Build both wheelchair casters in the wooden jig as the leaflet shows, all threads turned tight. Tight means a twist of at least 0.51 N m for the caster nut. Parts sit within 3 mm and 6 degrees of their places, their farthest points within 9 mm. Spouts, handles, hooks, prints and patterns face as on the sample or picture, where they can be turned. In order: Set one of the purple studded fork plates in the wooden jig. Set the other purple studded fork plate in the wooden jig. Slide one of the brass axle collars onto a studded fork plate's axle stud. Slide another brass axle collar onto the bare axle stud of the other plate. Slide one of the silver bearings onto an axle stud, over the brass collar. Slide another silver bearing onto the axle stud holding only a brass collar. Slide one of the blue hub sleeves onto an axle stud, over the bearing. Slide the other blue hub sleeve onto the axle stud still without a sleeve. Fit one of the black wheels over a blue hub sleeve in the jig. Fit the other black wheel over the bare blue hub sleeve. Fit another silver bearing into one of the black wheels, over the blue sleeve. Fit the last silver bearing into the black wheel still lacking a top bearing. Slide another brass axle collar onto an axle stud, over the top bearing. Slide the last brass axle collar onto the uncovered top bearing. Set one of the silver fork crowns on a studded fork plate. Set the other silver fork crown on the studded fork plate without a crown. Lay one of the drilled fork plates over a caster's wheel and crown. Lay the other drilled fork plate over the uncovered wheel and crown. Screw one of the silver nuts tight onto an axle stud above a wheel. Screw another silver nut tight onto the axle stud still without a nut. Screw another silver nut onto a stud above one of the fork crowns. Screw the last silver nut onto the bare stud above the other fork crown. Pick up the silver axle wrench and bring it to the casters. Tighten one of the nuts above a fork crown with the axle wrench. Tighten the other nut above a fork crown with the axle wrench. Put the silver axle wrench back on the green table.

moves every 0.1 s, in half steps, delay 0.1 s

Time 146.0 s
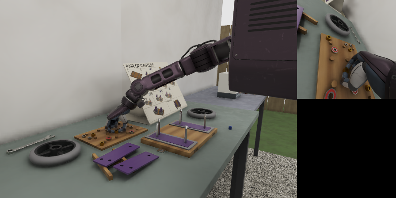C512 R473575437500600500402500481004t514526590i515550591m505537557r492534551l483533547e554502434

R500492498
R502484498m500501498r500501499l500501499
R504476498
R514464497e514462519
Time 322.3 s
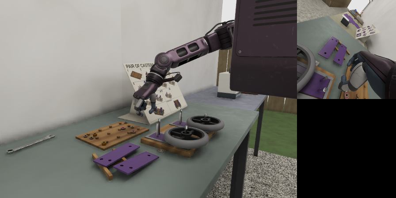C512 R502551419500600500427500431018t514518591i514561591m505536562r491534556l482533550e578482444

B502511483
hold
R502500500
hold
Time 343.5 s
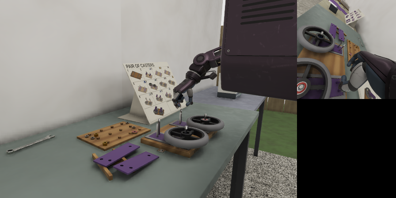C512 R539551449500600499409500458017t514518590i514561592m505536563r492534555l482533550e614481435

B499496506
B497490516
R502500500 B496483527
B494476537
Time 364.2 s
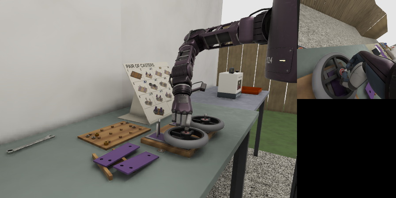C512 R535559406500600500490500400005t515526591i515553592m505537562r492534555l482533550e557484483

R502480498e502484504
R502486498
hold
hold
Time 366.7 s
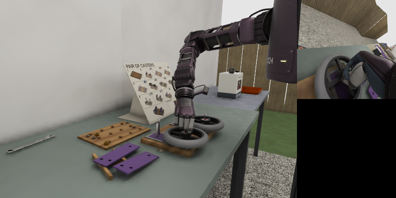C512 R537562405499600500491500400000t515533590i516542592m505538554r492535551l482534546e556486483

R502492504t500502499
R502484502
R502478498i500499499
R502474496
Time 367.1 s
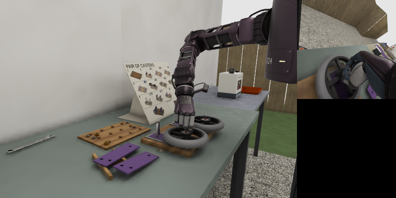C512 R537560406500600500490500400000t515533590i517542591m505537557r492535551l482534546e557485483

R504476496
R502482498i500498499
R500490498
hold
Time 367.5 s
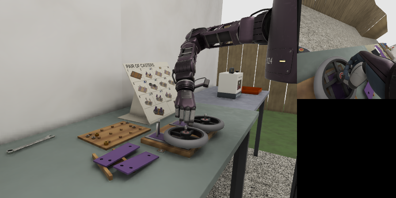C512 R537555406500600500490500400000t515533590i517542591m505537557r492535551l482534546e558482484

R502498498
hold
hold
R496500498
R492500499
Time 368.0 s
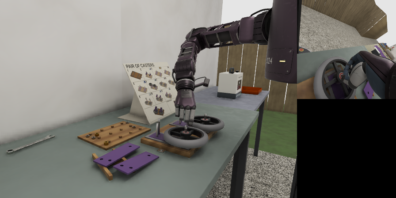C512 R537555406500600500490500400000t515533590i516542591m505537557r492535551l482534546e558482484

R486500499
R480502500e491494495
R482506500e489494493
R486512499
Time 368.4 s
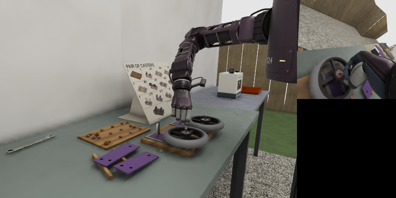C512 R534555406500600500490500400000t515533590i516542591m505537557r492535551l482534546e557482483

R494516499
R498520498
R502520498t501504498i501496498r500500499l500500499
R504518498t500503498m500500499r500500498
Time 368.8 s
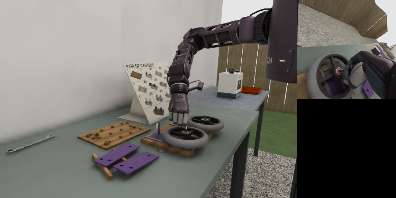C512 R532559406500600500490500400000t515533590i517542591m505537557r492535551l482534546e555482482

R504514498t500503499i500497498r500500499
R506512499i499497499
R506510499
R504508500i500496498
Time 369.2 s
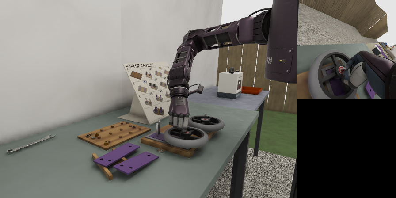C512 R532562406500600500490500400000t514533590i516542591m505537556r492535550l482534545e555484482

R502508498t501504498m500500499r500500499
R502510500l500500499
Ri501496498m500501499r500501498
R504508500m500501499
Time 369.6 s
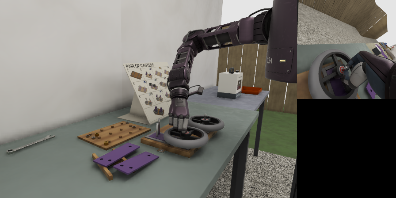C512 R532562406500600500490500400000t514533590i516542590m506537555r492535549l482534545e555485481

R504504500
R504498500
R504490500l500501499
R504480500
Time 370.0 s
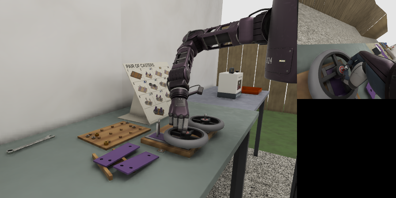C512 R532562406500600500490500400000t514533590i517542591m505538555r492536548l482534544e555485482

R504472500
R502472498
R502474498
R500480498
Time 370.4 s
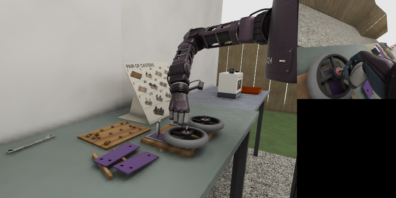C512 R532557406500600500490500400000t514534590i517542592m505538555r492536548l482535544e556482483

R500488498
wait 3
R502500498t501502499i500497498l500499501
R504500498t500496500i499504499m500499503r500500501l501499503
R508500497t500490501i499513500m500499506r500498505l501498504
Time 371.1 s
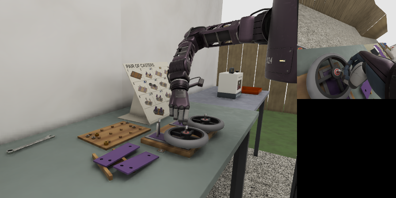C512 R532555406500600500490500400000t514534590i517542591m505538555r492536548l482535544e557481483

R510500497t500488501i498515501m500499507r500499504l500499505
R512498497i498512501l500500503
R510498497t500495500r500500502l500500502
R506500497
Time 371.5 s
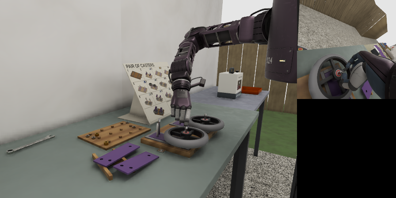C512 R534555406500600500490500400011t514523591i515556592m505536561r492534552l482533549e557482483

Rr500500502
R502500498l500500501
hold
Rr500499501
R500496498
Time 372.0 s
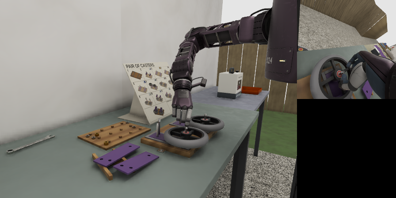C512 R535555406500600500490500400013t514521591i514558592m505536562r492534555l482533550e557482484

R496492500500502500500
R485486507500508500500
R468480519500514502500e511484507
R449478531500522502500e513480509
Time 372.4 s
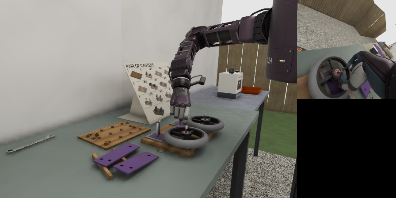C512 R532553407500600500487500401014t514521591i514558592m505536562r492533555l482533550e558481484

R433480540500528500500
R422488547500532500500
R418498550502534500500
R420510547502534500500
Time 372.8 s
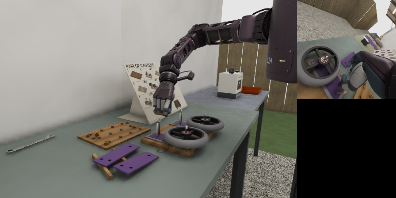C512 R516550418500600500464500407014t514521591i514558592m505536562r492533555l482533550e561478486

R426524543500532500500
R435534538500528502500
R451538531500522502500e483514487
R470530519500514502500
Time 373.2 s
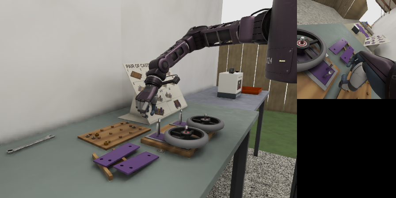C512 R503555425500600500448500415014t514521591i514558592m505536562r492533555l482533550e559481485

R487514507
R498504500
hold
hold
hold
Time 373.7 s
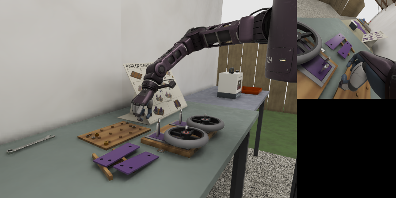C512 R500558427500600500444500417014t514521591i514558592m505536562r492533555l482533550e557482483

hold
R502498496
hold
R502498498
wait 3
B500498505
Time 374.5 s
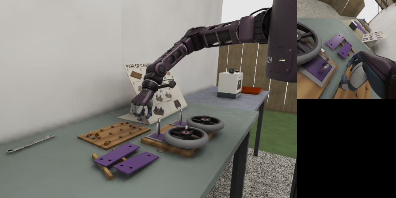C512 R501558427500600500444500417014t514521591i514558592m505536562r492533555l482533550e557482483

B500491519
B500482536
B500475550
B500473555
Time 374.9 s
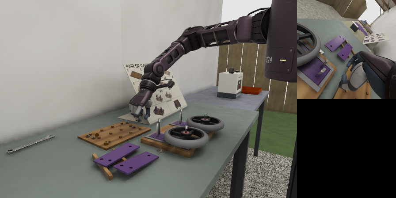C512 R498558424499600500449500414014t514521591i514558592m505536562r492533555l482533550e551482484

B500474554
B499480542
B499488525
hold
